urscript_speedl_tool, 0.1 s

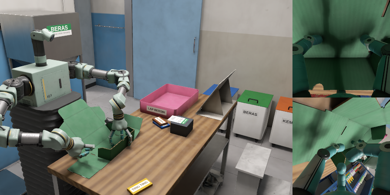R -302 757 1105, 36 70 62, 35 -72 60, 9, tips 0 0 146, 16 9 108, -16 10 108. L -140 795 1263, 7 100 -5, -1 5 100, 88, tips 0 52 147, 45 -26 147, -45 -26 147. Base. Camera 1664, 0 38 93, 100 -1 0

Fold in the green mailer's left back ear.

speedl(in_tool([0.162, -0.097, -0.051, -0.07, 0.10, -0.12]), a=5) # right
rq_move(238) # right
set_thumb([0.000, 0.000, 0.000]) # right
set_index([0.000, 0.000, 0.000]) # right
set_middle([0.000, 0.000, 0.000]) # right
speedl(in_tool([0.000, 0.000, 0.000, 0.00, 0.00, 0.00]), a=5) # left
rq_move(102) # left
set_thumb([0.000, 0.000, 0.000]) # left
set_index([0.000, 0.000, 0.000]) # left
set_middle([0.000, 0.000, 0.000]) # left
set_base([0.000, 0.000, 0.00])
